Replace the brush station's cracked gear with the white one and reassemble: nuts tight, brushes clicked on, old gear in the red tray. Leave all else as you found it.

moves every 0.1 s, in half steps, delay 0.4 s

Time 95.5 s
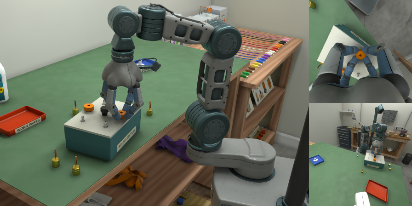C525 R482621483500600500462500408023t500480656i520500657m500521657r479500657e550570504

R499498499500390500500
R500498500500388500500
R500498500500388500500
R501498499500396500500
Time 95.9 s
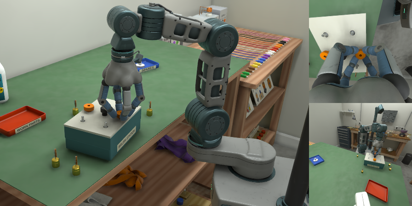C525 R482621483500600500542500409023t500480656i520500657m500521657r479500657e548570509

R501498499500434500500
hold
hold
hold
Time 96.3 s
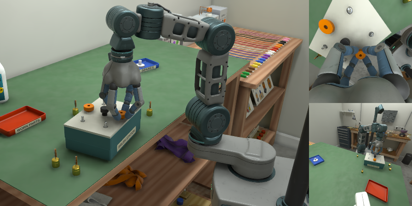C525 R482621483500600500595500470023t500480656i520500657m500521657r479500657e546570512

R500496500t500506497i489500495m500489495r511500495
R500494500500508500500t500501500i501500500m500501500r501500500
R500494500500546503500t500498500i502500500m500502500r498500500
R501494501500588503500t500496500i503500500m500503500r496500500
R501494501500606500500
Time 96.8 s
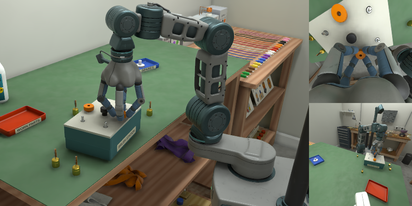C525 R482621483500600500600500498023t500480656i520500657m500521657r479500657e546570513

R500498500499610499500
R500498500500612500500
R501498501500612500500t500499500i502500500m500501500
R500498500500610500500i503500500r499500500
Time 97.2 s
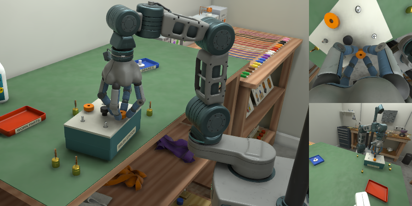C525 R482620483499600500594501466029t500477657i523500657m500524657r476500657e547570512

R500498500500610500500t500499500m500502500
R500498500500610500500t500499501
R500498500500610500500e509500472
R500498500500610500500
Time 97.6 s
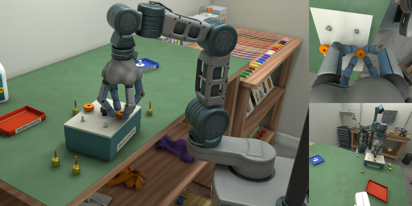C525 R482620483500600500539500408032t500475657i525500657m500525657r474500657e548570509

R501498499500610500500
R501498501500612500500
R500498500500612500500
R499500499500610500500
